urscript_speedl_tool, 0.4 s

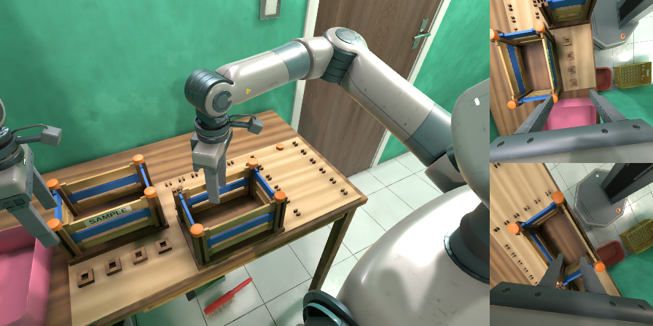R -61 509 453, 0 100 0, -22 0 -97, 43. L -388 475 337, 0 100 0, 46 0 -89, 90. Camera 713, 1 68 73, 100 -1 0

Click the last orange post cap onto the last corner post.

speedl(in_tool([0.047, -0.230, 0.014, 0.01, 0.00, 0.47]), a=5) # right
rq_move(170) # right
speedl(in_tool([0.000, 0.000, 0.000, 0.00, 0.00, 0.00]), a=5) # left
rq_move(75) # left
